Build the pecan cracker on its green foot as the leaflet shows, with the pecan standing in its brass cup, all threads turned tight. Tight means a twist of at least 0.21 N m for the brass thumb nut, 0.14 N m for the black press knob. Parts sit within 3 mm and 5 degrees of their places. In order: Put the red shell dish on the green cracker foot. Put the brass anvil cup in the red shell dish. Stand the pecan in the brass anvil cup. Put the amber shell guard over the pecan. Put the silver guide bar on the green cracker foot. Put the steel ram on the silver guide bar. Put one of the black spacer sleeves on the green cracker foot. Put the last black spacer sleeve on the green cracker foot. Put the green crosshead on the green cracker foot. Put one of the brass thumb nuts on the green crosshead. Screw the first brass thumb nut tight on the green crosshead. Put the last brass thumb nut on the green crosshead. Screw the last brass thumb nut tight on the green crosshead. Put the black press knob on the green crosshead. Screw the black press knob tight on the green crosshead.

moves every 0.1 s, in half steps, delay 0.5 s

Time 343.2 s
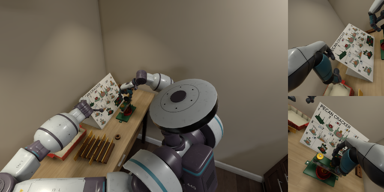C539 R474708499499600501407498536016t502534653i543583655m509556584e608691496 L410695445481594527532533411023t524472633i525411636m509446593e390651297

Rt515508499i493492497
Rt515509498i492492496
Rt516510497i490491496
Rt517511496i490491496m500500501
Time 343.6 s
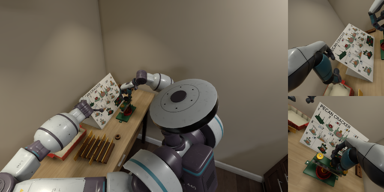C539 R474708499499600501407498536004t501541653i542575654m509556585e608691496 L411695445481594527532533411023t524472633i525411636m509446593e390651297

Rt517513496i491489496
Rt515515496i492488496
Rt513516496
Rt505500499i496502500
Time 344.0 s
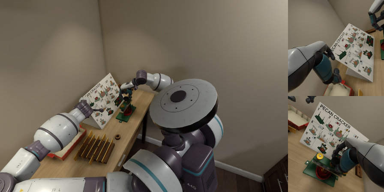C539 R474708499499600501407498536011t506536653i538580654m509556586e608691496 L410696445481594527532533411023t524472633i525411636m509446593e390651297

Rt502497499i499505500
Rt500496499i501505500
Rt493498500i506502500
Rt485502500i515498500
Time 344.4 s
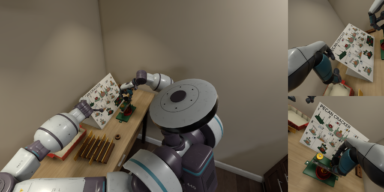C539 R474708499498600501407498536019t519531653i525585654m509556587e608691496 L410696445481594527532532411023t524472633i525411636m509446593e390651297

Rt479508500i519492500
Rt482511500i517489500
Rt492512500i507489499
Rt504514500i498488498
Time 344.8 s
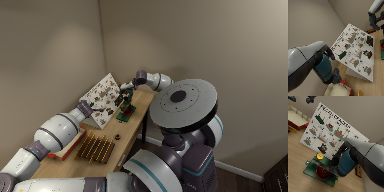C539 R474708499499600501407498536024t522528652i523590654m509556587e608691496 L410695445481594527532533411023t524472633i525411636m509446593e390651297

Rt512515499i492486497
Rt514510500
Rt513509500i493491498
Rt514509499i493491497
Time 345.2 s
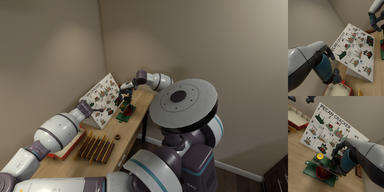C539 R474708499499600501407498536013t499535653i545581655m509556587e608691496 L410696445481594527532533411023t524472633i525411636m509446593e390651297

Rt514509498i492492496
Rt516510497i491492496
Rt516511497i490491496
R500500498t517512496i491490496
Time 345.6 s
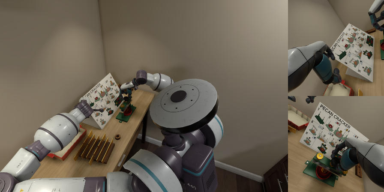C539 R474708499498600501407498536005t502540653i542575654m509556587e608691496 L411695445481594527532533411023t524472633i525411636m509446593e390651297

Rt516514496i492489496
Rt514516496i494487497
Rt507500500i495502500
Rt503498499i497504500
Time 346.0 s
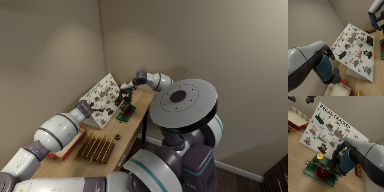C539 R474708499498600501407498536013t508535653i536580654m509556587e608691496 L410696445481594527532532411023t524472633i525411636m509446593e390651297

R500500498500500500500t501496500i499505500
Rt497497500i504503500
Rt489500500i512500500
Rt481506500i518494500
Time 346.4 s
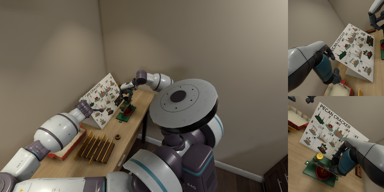C539 R474708499498600501407498536019t520531653i524585654m509556587e608691496 L410696445481594527532533411023t524472633i525411636m509446593e390651297

Rt480511500i519490500
Rt487511500i511489500
Rt500513499i502488498
Rt509515499i493486497
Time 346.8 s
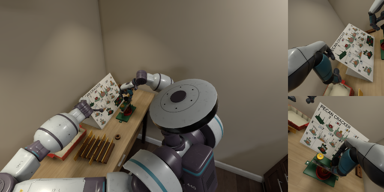C539 R474708499498600501407498536025t520528653i525590655m509556587e608691496 L410695445481594527532533411023t524472633i525411636m509446593e390651297

Rt513515499i492486496
Rt513509500i493491498
Rt514508499
Rt515508499i492492497
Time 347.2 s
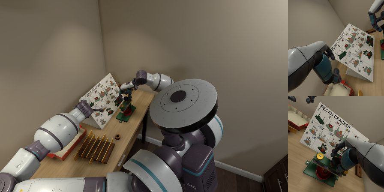C539 R474708499498600501407498536010t498537653i545579655m509556587e608691496 L410695445481594527532533411023t524472633i525411636m509446593e390651297

Rt515510498i491492496
Rt516511497i490492496
Rt516512496i490491496
Rt516513496i491489496
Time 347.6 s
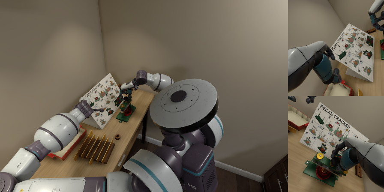C539 R474708499498600501407498536006t502540653i542576654m509556587e608691496 L411695445481594527532533411023t524472633i525411636m509446593e390651297

Rt514515495i493488496
Rt512516495
Rt504499499i497503500
Rt502496500i499505500
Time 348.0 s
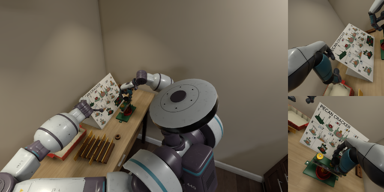C539 R474708499498600501407498536014t510534654i534582655m509556587e608691496 L410696445481594527532533411023t524472633i525411636m509446593e390651297

Rt499496500i501505500
Rt492498500i508502500
Rt483503500i516497500
Rt479509500i520491500
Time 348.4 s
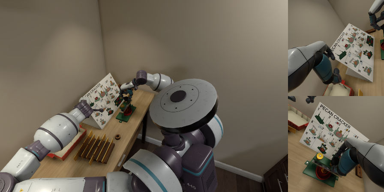C539 R474708499498600501407498536019t521531653i523585654m509556587e608691496 L410696445481594527532532411023t524472633i525411636m509446593e390651297

Rt484512500i515489500
Rt494512500i505489500
Rt506514499i496487498
Rt512515499i492485496
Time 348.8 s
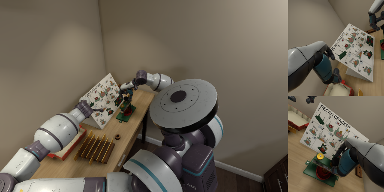C539 R474708499498600501407498536025t517528653i528590654m509556587e608691496 L410695445481594527532533411023t524472633i525411636m509446593e390651297

Rt514510500i493490497
Ri493491497
Rt514508499i492492497
Rt515509498i492492496
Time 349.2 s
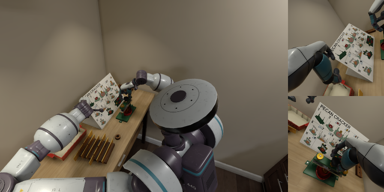C539 R474708499498600501407498536007t499539653i545577655m509556587e608691496 L410695445481594527532533411023t524472633i525411636m509446593e390651297

Rt516510497i491492496
Rt517511497i491491496
Rt517513496i491490496
Rt515514496i492488496
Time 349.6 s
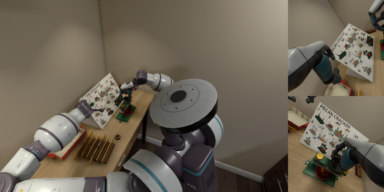C539 R474708499498600501407498536007t503539654i541576654m509556587e608691496 L410695445481594527532533411023t524472633i525411636m509446593e390651297

Rt513516495i494487496
Rt505499499i495502500
Rt502497499i498505500
R500498498t501496500i500505500
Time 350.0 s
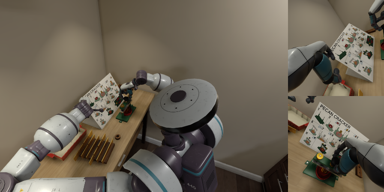C539 R474708499498600501407498536016t512533654i532582655m509556587e608691496 L410696445481594527532532411023t524472633i525411636m509446593e390651297

Rt495497500i505503500
Rt487501500i513499500
Rt480507500i519493500
Rt481511500i518490500
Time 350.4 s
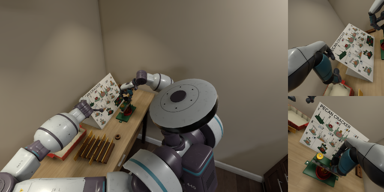C539 R474708499498600501407498536020t521530653i523586654m509556587e608691496 L410696445481594527532533411023t524472633i525411636m509446593e390651297

Rt490512500i510489500
Rt502513500i500488499
Rt510515499i492485497
Rt512515499i491486496
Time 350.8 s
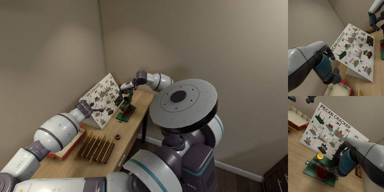C539 R474708499498600501407498536024t513528653i532589655m509556587e608691496 L410696445481594527532533411023t524472633i525411636m509446593e390651297

Rt513509500i493491497
R498500500t514508500i493492497
Rt515508498i492492496
Rt515510497i491492496
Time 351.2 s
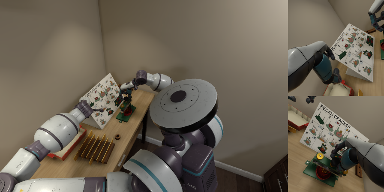C539 R474708499498600501407498536005t500540653i544575654m509556587e608691496 L410695445481594527532533411023t524472633i525411636m509446593e390651297

Rt517511497i491491496
Rt517512496i491491496
Rt516514496i492489496
Rt514515495i493488496
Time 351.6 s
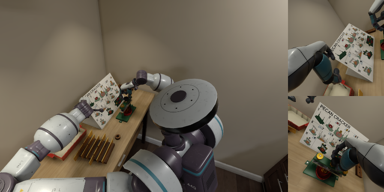C539 R474708499498600501407498536008t504538654i540577655m509556587e608691496 L410695445481594527532533411023t524472633i525411636m509446593e390651297

Rt511516496
Rt503498499i497504500
Rt501496499i499506500
Rt498496499i502505500
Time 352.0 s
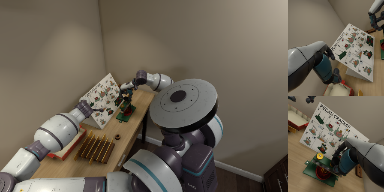C539 R474708499498600501407498536017t514532653i530583654m509556587e608691496 L410696445481594527532532411023t524472633i525411636m509446593e390651297

Rt490499500i509501500
Rt482505500i517496500
Rt480510500i520491500
Rt486511500i514489500
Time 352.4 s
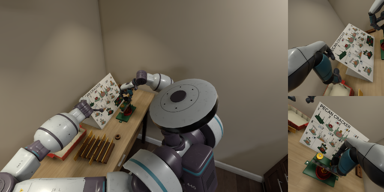C539 R474708499498600501407498536021t522530653i523586654m509556587e608691496 L410696445481594527532533411023t524472633i525411636m509446593e390651297

Rt497512500i504489499
Rt507514500i494486498
Rt512515499i491485496
Rt513510500i493491497
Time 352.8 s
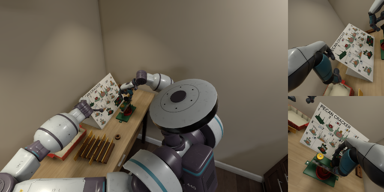C539 R474708499498600501407498536021t508530653i536588654m509556587e608691496 L410696445481594527532533411023t524472633i525411636m509446593e390651297

Rt514509500
Rt515508499i493492497
Rt515509498i492492496
Rt516510497i491492496
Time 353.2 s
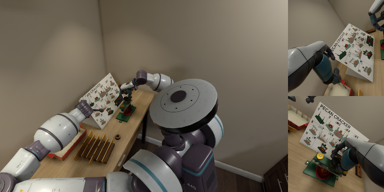C539 R474708499498600501407498536004t501540653i543575654m509556587e608691496 L410695445481594527532533411023t524472633i525411636m509446593e390651297

Rt516511496i490491496
Rt516513496i491490496
Rt515515496i492488496
Ri495487497
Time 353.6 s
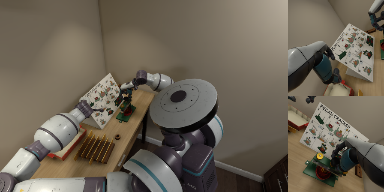C539 R474708499498600501407498536009t505537653i540577654m509556587e608691496 L410695445481594527532533411023t524472633i525411636m509446593e390651297

Rt505499499i496503500
Rt502496499i498505500
R500500498t500496500i500505500
Rt494498500i506503500
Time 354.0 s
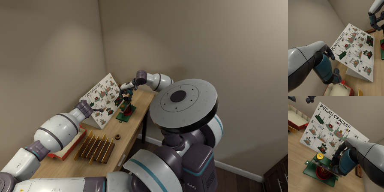C539 R474708499498600501407498536017t516532653i528584654m509556587e608691496 L410696445481594527532532411023t524472633i525411636m509446593e390651297

Rt485502500i514498500
Rt480508500i520492500
Rt482511500i518489500
Rt492512500i508489500
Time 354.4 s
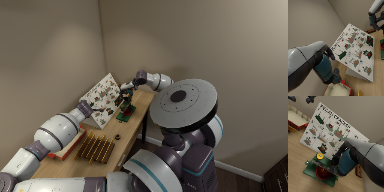C539 R474708499498600501407498536021t522530653i523587654m509556587e608691496 L410695445481594527532533411023t524472633i525411636m509446593e390651297

Rt504514499i498488498
Rt511515499i491485496
Rt514510500i492489497
Rt513508500i493491497
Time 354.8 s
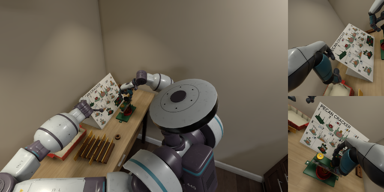C539 R474708499498600501407498536018t504532653i540585655m509556587e608691496 L410696445481594527532533411023t524472633i525411636m509446593e390651297

Rt514508499i493492497
Rt514509498i492492496
Rt515510497i491492496
Rt516511497i491491496
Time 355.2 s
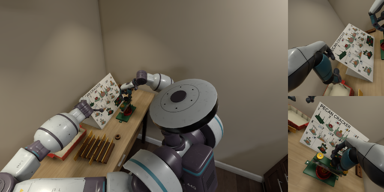C539 R474708499498600501407498536003t501541653i543575654m509556587e608691496 L411695445481594527532533411023t524472633i525411636m509446593e390651297

Rt516512496i491490496
Rt515514496i492488496
Rt513515496i493487497
Rt506500500i495502500
